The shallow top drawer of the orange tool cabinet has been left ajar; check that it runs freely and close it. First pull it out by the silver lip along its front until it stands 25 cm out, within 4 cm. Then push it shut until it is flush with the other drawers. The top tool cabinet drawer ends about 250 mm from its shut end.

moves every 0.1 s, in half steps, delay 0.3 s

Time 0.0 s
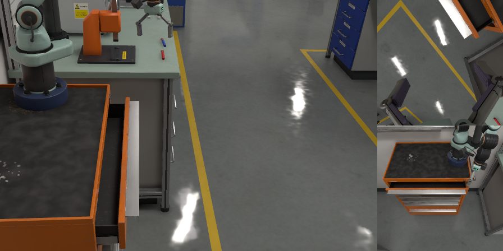C532 R480622589506599488405510529092e418540585

hold
R496504495497498500500
R491512489492496501497
R483528473480494500500
R474546454467490501497
R463566434456484503500
R457578420449480505497
R457588410447478509500
R459592406449480510497
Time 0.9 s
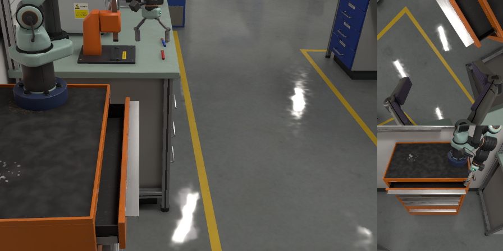C532 R478626585506598479404512525086e419540587

R465594405452480512500
R468596403456482513497
R475598405462482512500
R482598406466484513500
R488594410475486511500
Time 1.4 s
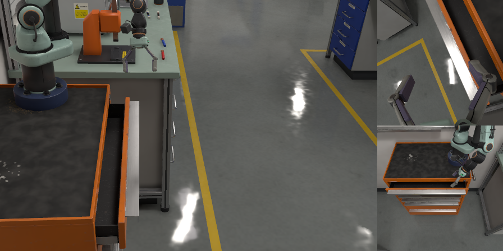C532 R469645567507584446401512506080e429548595

R494588419482488512497
R498570434490492507500
R500552456494494505500
R501530474
hold
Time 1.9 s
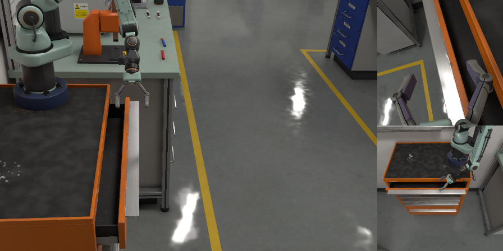C532 R465665547507570429400503493074e446568599

R501504496
hold
hold
R500502500
R500510493
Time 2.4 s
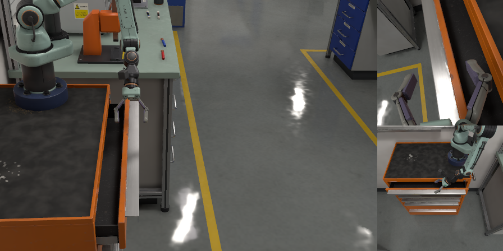C532 R466672541507568427400500490074e451576597

R500520483
R501534468
R502544457
R503550451
R504548454
R504542461
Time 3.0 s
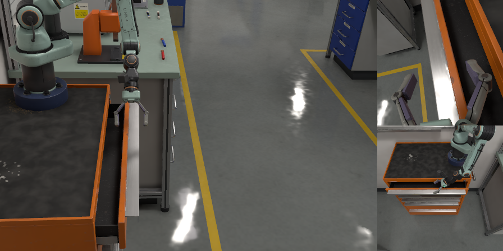C532 R466675538507568427400500490074e452579595

R503534468
R502524477
R502516484
R500508493
hold
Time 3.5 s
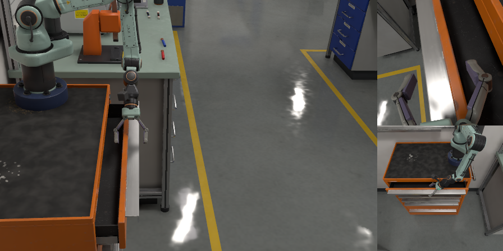C532 R466685529507568427400500490074e457589590

hold
R500500500500500500473
hold
hold
hold
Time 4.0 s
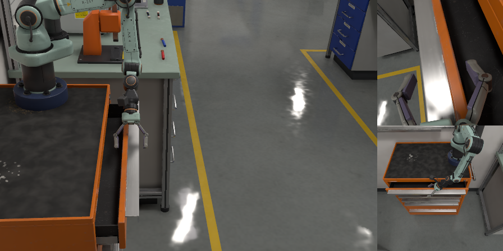C532 R467687527507568427400500490074e457591588

hold
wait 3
R513500499500500500490
R526500501
R555500505
R580500506
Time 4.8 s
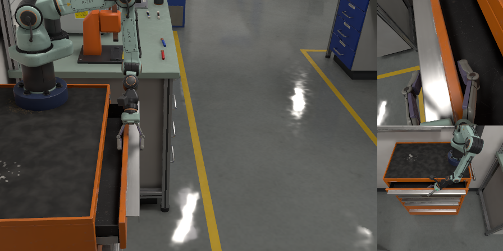C532 R466687527507568427400500490054e457591588

R606500510
R622500512
R629500512
R631500513
R622500512
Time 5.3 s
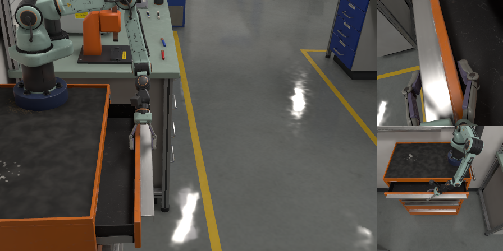C532 R478687528506568427400499491054e458593588

R609500509
R583500508
R558500505502496494500
R532500503
R518500503
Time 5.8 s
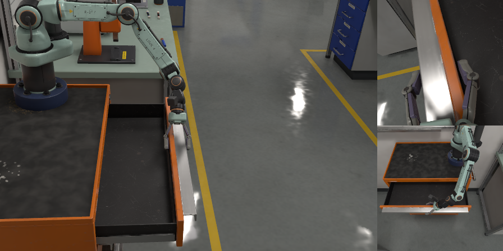C532 R504687531504568427400497492054e459606587

hold
hold
hold
R506500502499496494512
hold
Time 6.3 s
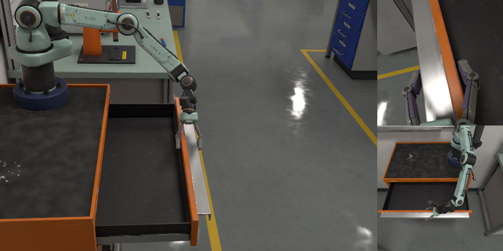C532 R511687531504568427400498492054e459612586

hold
hold
R500498500
R500488500
R500474500
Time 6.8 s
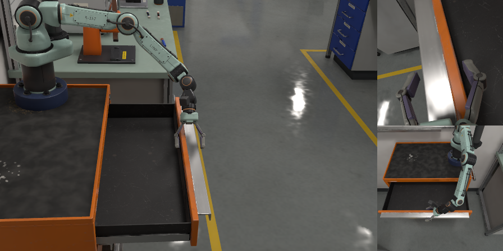C532 R511687532507568427400499490066e459612586

R503460500501500496500
R507454500500500493460
R523460502499500484460
R539472504498500479460
R554486504496500475460
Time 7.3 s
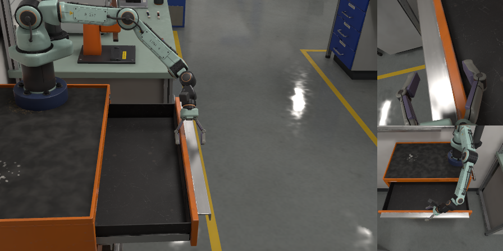C532 R512682531508568427400501490066e459608586

R558498505496502475462
R551512505498502479500
R539524504497500483500
R520536502498500489500
R504544501
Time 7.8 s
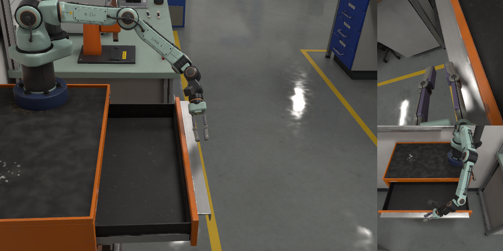C532 R521678532518565426402516491008e459608586

R487540498
R471528496
R455516495500500503500
R437506494500500507500
R416502494501500513500
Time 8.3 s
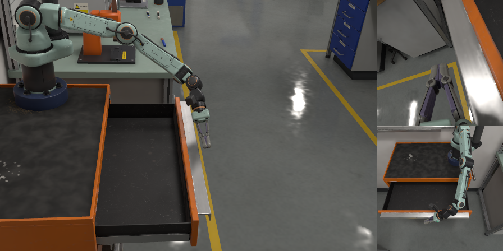C532 R523686532522563425403522491000e458620584

R391504491503500517500
R382504489502500518500
R378504488502500518500e497432500
R376502487502500518500
R376502487502500518500
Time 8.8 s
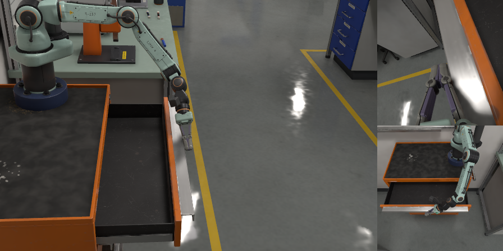C532 R507687531518564426402516491000e459607588

R376502487502500518500
R379502487502500518500
R385502489502500518500
R395500488500500517500
R415500491501500513500
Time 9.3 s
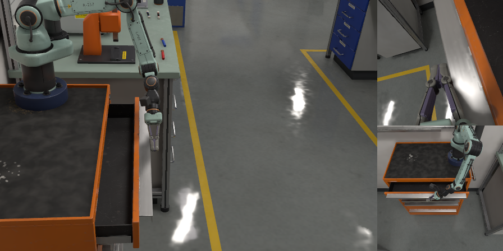C532 R482687529509567426401503490000e458595588

R434500492500500510500
R453500493500500507500
R466500495
R480500498
hold
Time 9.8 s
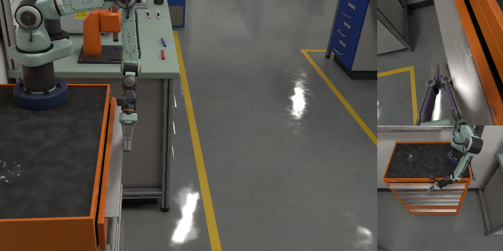C532 R463687527503568427401493490000e457591588

hold
hold
R509496501
R520490502500500497540
R537474510499500494540
R549456518497500493540
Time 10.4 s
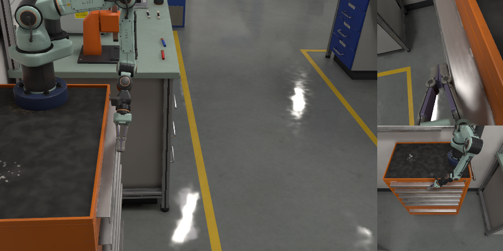C532 R459687526502568427401492490000e457592588

R551432529499500492540
R548416537497500490540
R536410538497500490540
R524418535497500493538
R514436525
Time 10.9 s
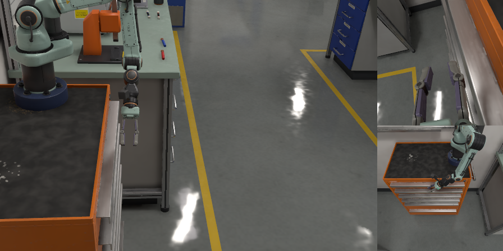C532 R466681529504567426401495490035e456586590

R507456517
R505476511
hold
hold
hold
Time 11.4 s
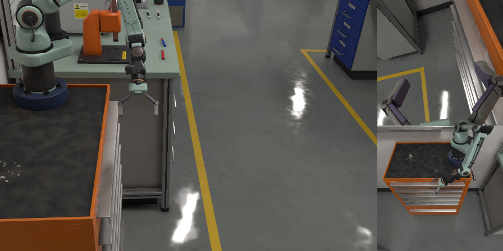C532 R472665536507566425400499490092e449572594

hold
hold
hold
hold
hold
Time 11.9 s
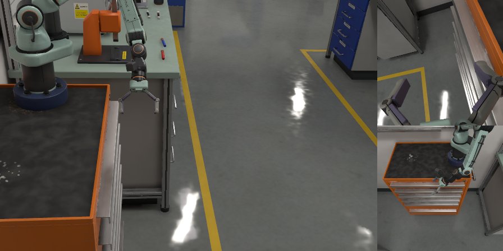C532 R472664536507566425400499490092e449571594

hold
hold
hold
hold
hold
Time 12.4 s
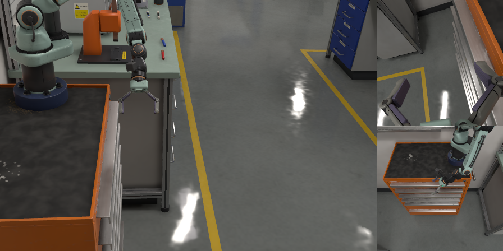C532 R472664536507566425400499490092e449571594

done
